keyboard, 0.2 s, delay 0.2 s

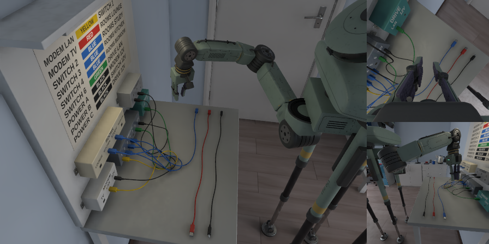R -18 684 954, -11 97 23, 90 0 43, 24. Base. Camera 894, 0 67 75, 100 0 0

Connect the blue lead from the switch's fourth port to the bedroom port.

> d23 f23 w33 e8
